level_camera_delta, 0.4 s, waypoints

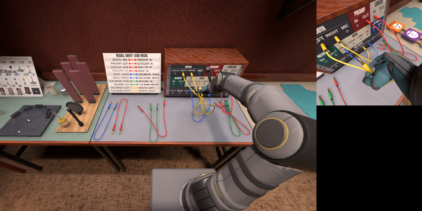R 227 477 511, -61 71 35, 78 48 40, 1, tips 15 31 90, 15 52 92, 5 38 53. Base. Head 0 49. Camera 709, 0 75 66, 100 0 0

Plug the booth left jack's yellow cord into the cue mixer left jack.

R526534448506519489499t501504499i501495498 B500500500
